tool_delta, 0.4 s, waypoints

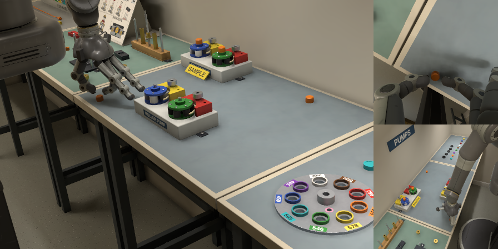R -314 577 1454, 0 100 0, 91 0 -42, 25, tips 0 -25 158, 30 125 157, 0 23 160, -30 125 157. Base. Camera 602, -4 44 90, 100 10 0

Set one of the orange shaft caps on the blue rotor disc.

R500500511500500500500t500500500i500500500m500500500r500500500 B500500500
